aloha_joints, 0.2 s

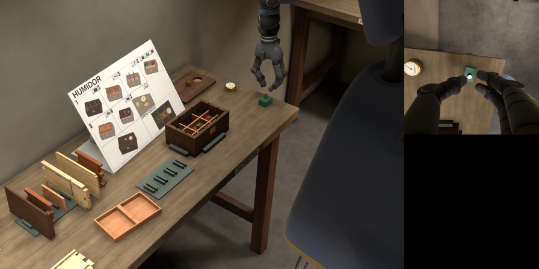R joints 118 54 -130 109 -73 12 -51, 686 -433 91, -7 -2 -100, -98 -18 7, 18, tips 0 -21 177, 15 20 178, -15 19 178. Torso joints 692. Base. Camera -328 948 1175, 55 -56 -62, -71 -70 0
[2.065, 0.950, -2.271, 1.898, -1.273, 0.213, -0.887, 0.12, 0.000, -0.021, 0.177, 0.015, 0.020, 0.178, -0.015, 0.019, 0.178, 0.692, 0.000, 0.000, 0.000]

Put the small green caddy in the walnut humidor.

[2.061, 0.943, -2.287, 1.896, -1.254, 0.208, -0.882, 0.12, 0.000, -0.021, 0.177, 0.015, 0.020, 0.179, -0.015, 0.019, 0.178, 0.693, 0.000, 0.000, 0.000]
